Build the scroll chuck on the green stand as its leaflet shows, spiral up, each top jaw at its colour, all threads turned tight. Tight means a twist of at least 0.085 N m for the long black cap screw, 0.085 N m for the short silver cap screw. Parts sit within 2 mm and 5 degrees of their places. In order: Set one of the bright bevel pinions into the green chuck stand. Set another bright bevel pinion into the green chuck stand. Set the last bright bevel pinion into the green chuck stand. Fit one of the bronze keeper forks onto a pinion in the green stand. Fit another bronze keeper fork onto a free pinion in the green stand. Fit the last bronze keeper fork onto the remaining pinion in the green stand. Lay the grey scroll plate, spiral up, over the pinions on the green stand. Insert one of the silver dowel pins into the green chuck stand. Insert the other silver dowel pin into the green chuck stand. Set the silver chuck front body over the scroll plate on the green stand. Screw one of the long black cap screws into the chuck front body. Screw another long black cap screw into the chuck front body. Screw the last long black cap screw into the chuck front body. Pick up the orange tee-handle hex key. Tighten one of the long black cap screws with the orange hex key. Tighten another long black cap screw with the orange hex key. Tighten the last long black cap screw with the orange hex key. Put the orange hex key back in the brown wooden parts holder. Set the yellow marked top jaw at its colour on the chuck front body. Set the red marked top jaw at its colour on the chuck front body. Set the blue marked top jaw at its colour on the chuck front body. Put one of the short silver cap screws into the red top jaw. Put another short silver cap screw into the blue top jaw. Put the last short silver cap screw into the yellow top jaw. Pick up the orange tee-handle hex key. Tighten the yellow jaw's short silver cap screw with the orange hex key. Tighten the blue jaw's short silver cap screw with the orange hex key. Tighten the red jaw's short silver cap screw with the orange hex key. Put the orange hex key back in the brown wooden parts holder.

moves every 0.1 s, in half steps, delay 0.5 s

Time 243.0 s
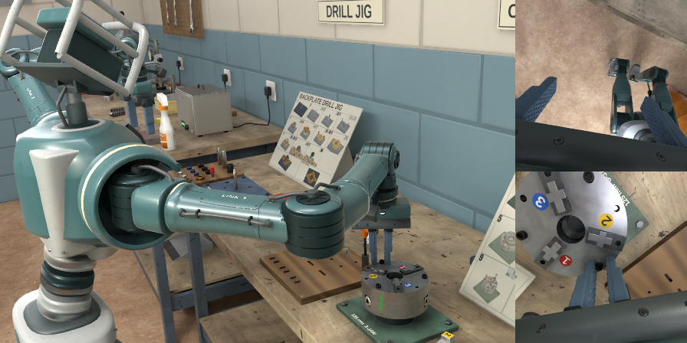C518 R549636499500600500400500492015e511582435 L415583613501600500554500416110e340537616

R502500499500374500500
R500502500500374500500
R500500500499374498500
R500500500499374498500
R500500500499382498500e501496502
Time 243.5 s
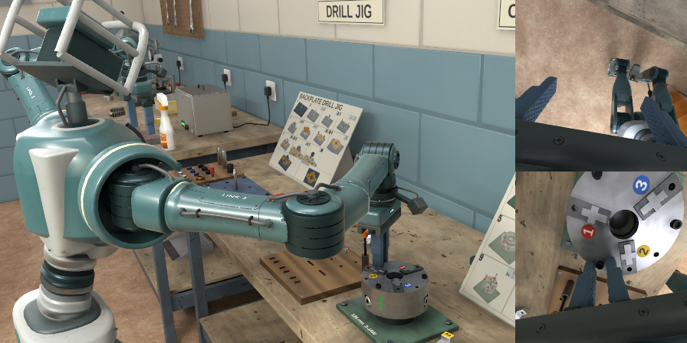C518 R549636499500600500463500407015e511582435 L415583613501600500554500416110e340536616

R500500500500424500500
hold
R500500500500496500500
hold
R500500500500500500485
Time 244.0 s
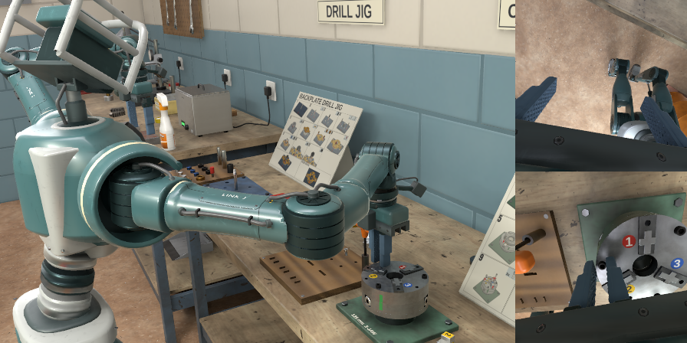C518 R549636499500600500567500426015e511582435 L415583613501600500554500416110e340536616

hold
hold
hold
R497500502500508500500
R497500502500550500500
R497500502501596502500
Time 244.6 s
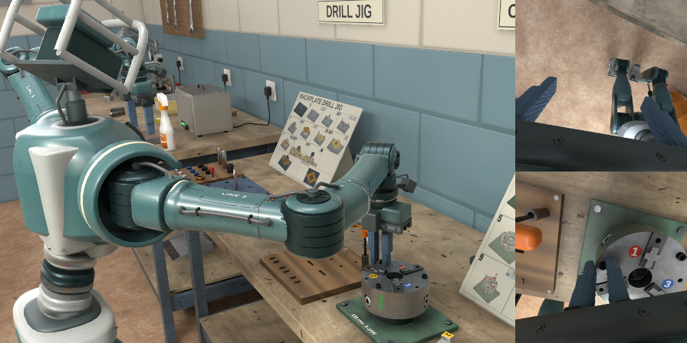C518 R549636499500600500576500435010e511582434 L415583613501600500554500416110e340536616

R497500502501620502500
R497500502501626502500e501498502
R498500501501626502500
R498500501501626502500
R498500501503626500500
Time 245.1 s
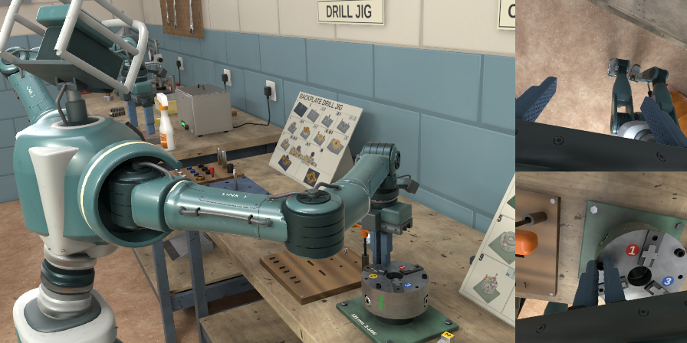C518 R549636499501600500559499419009e511582435 L415583613501600500554500416110e340536616

R498500501503626500500
R497500500501626502500e500498500
R497500500501626502500
R497500500501626502500
R497500500501626502500
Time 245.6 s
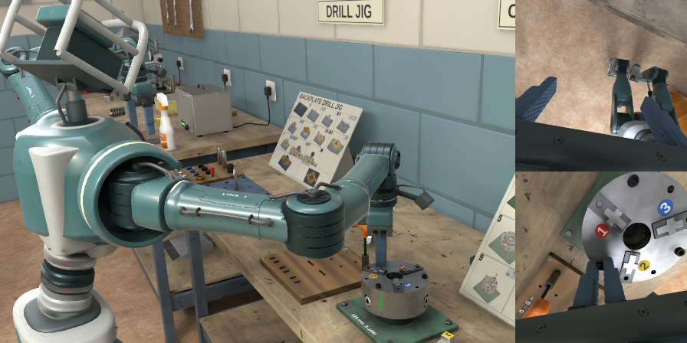C518 R549636499500600499454499411009e511582435 L415583613501600500554500416110e340536616

R497500500501626502500
R496500498501624502500e501498502
R494502499501626502500
R494502499500626503500
R494502499500626503500
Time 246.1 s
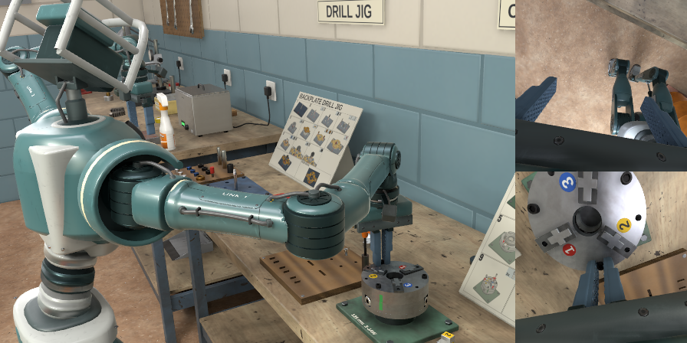C518 R549636499500600500400500503009e511583435 L415583613501600500554500416110e340536616

R494502499500626503500
R494502502501624502500e501498502
R494502502501624502500
R494502502502626503500
R494502502502626503500
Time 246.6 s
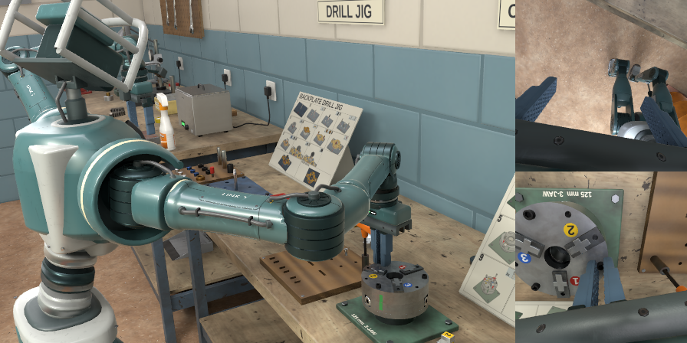C518 R549636499501600500460500591009e511583435 L415583613501600500554500416110e340536616

R494502502501624502500
R494502502501624502500e500498500
R495502503503624500500
R495502503503616500500
R497502502501576502500
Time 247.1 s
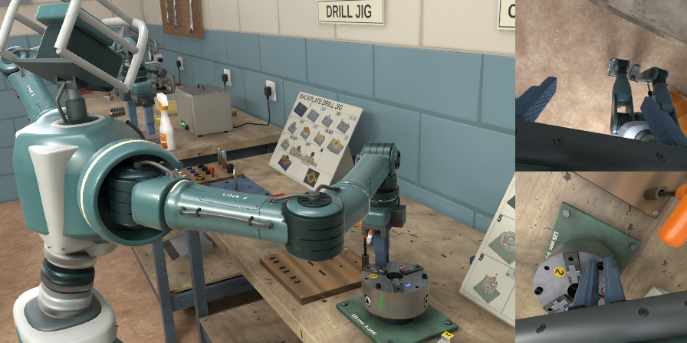C518 R549636499500600499565500576009e511583435 L415583613501600500554500416110e340536616

R497502502501530502500
hold
hold
R497502502501500502510
R497502502501500502507
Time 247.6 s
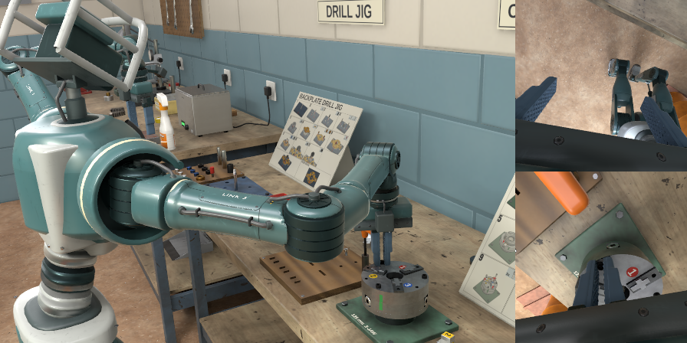C518 R549636499501600499598499480009e511583435 L415583613501600500554500416110e340536617

hold
R500502500500498500500
hold
hold
R500492500
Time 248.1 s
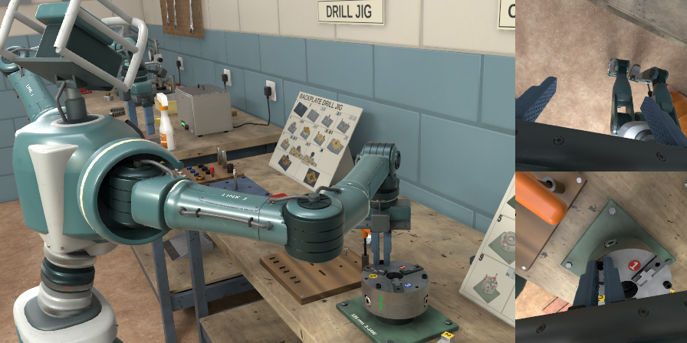C518 R549636499500600500597500474016e511583435 L415583613501600500554500416110e340536617

R500484500
R500484500
hold
hold
hold
R501488502500498500540
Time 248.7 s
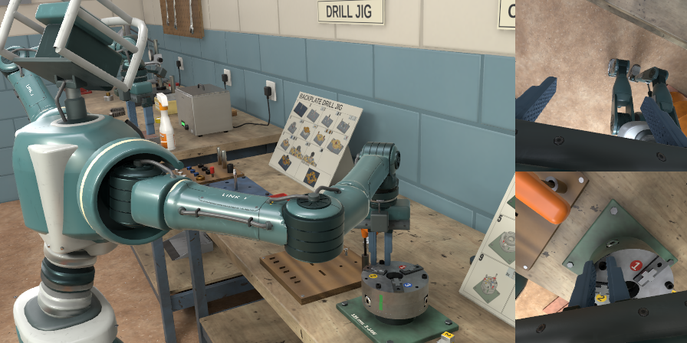C518 R549635499500600500597500475016e511583435 L415583613501600500554500416110e340536617

R500476503500492500540
R497462507500466500540
R498458511499438498540
R499458516499410498540
R498460518499392498540
R498466521500384500540
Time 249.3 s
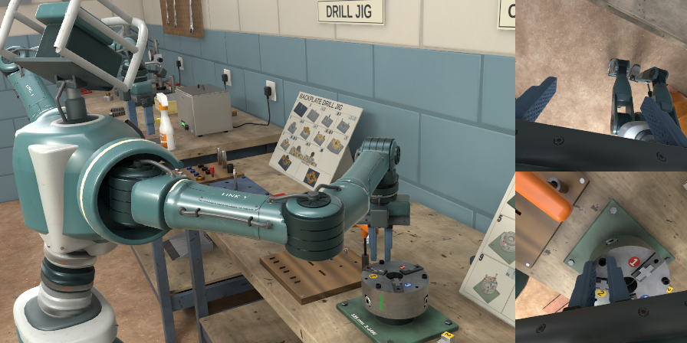C518 R549632499500600500597500476022e511582435 L415583613501600500554500416110e340536617

R498474521500382500540
R498486521499382498536
R498492521499382498500e507492517
R498496521499380498500e508492514
R498496521499380498500e506494515
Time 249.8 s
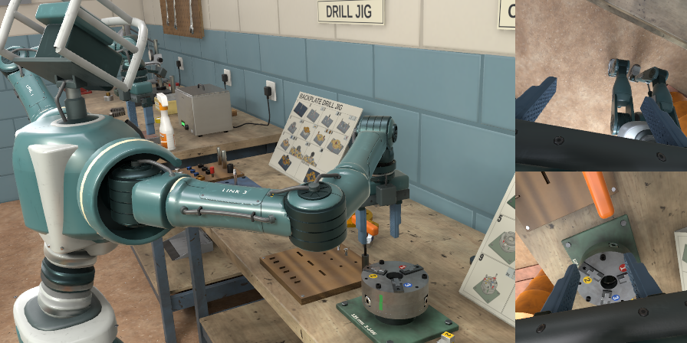C518 R548622503501600500590500544067e513579439 L415583613501600500554500416110e340536617

R498498521499382498500e506498515
R499498520499382498500e503496518
R499498520500380500500
R498498521500380500500
R498496521499382498500
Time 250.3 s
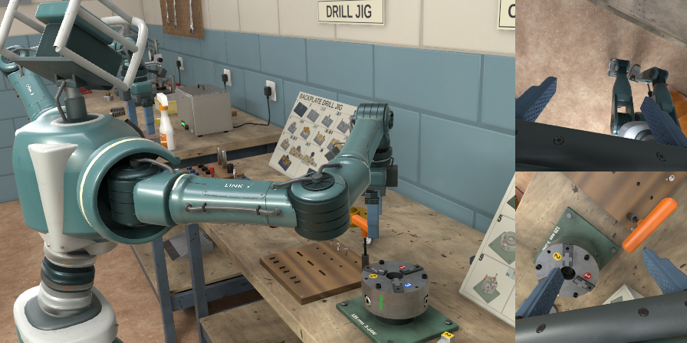C518 R548619508500600500505500600108e514578443 L415583613501600500554500416110e340536617

R498498521499382498500
R498498521500382500500
R498498521500382500500
R498498521499382498500
R498498521499382498500
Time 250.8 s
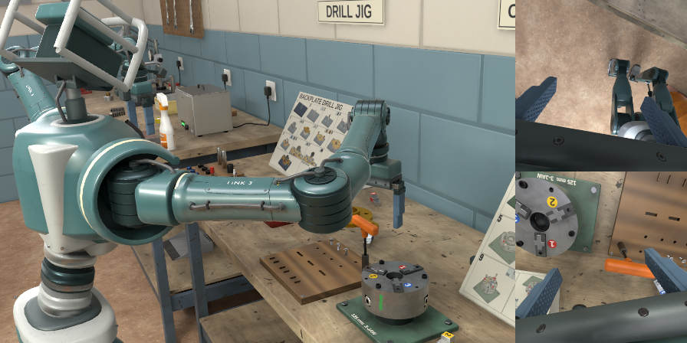C518 R547618514500600500415500553108e516577448 L415583613501600500554500416110e340536616

R498496521500380500500
R499496520500380500500
R499498520499380498500e503490518
R498498521499384498500
R497500520499390498500
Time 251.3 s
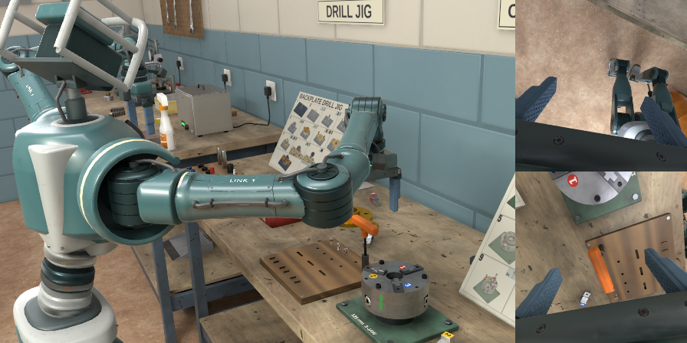C518 R547618519500600500412500452108e517577453 L415583613501600500554500416110e340536616

R497510517500404500500
R500530510500436500500
R502548506500466500500
R501544502
R500528500
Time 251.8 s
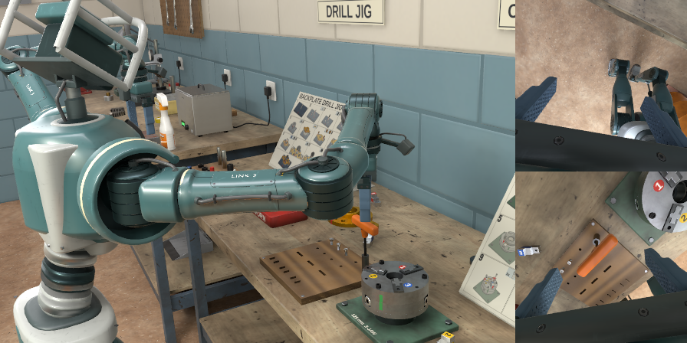C518 R546617525500600500499500400108e518576458 L415583613501600500554500416110e340535617

R500514500
hold
R500500500
hold
R500500500
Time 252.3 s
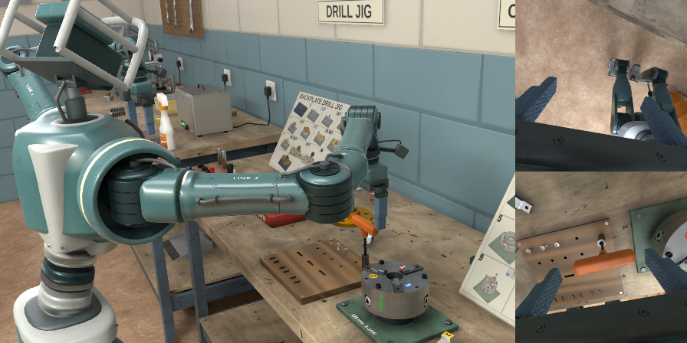C518 R546625527500600500539500408108e518580458 L415583613501600500554500416110e340535617

R499506498
R499514496502500499500
R499524496504502499500
R499530496
R500526497
R500518500
hold
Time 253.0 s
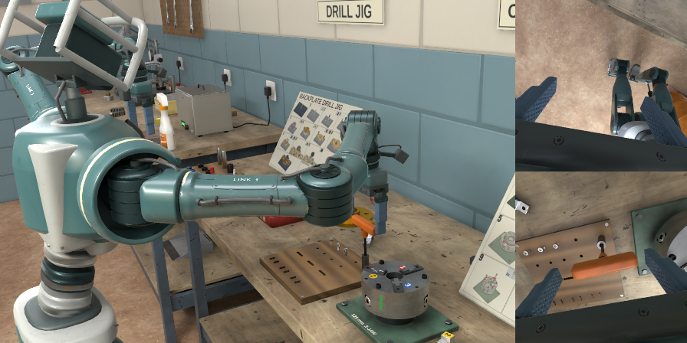C518 R546627527500600500539500408108e518580457 L415583613501600500554500416110e340535617

hold
hold
R500500500500500500460
R500500500500500500460
R500500500500500500460
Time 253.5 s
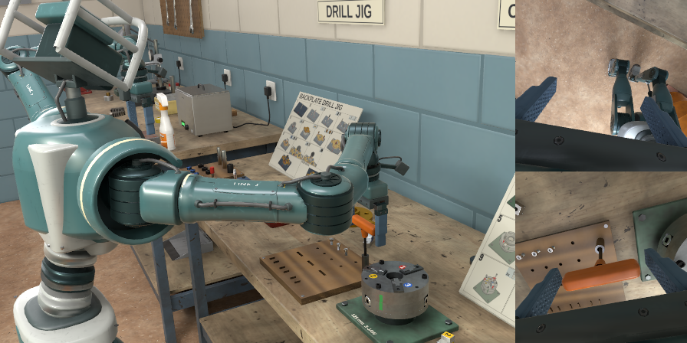C518 R546633526500600502538502407108e517583456 L415583613501600500554500416110e340535617

R500500500500500500460
R500500500500500500460
R500500500500500500490
R500500500500500500490
R500500500500500500490
hold
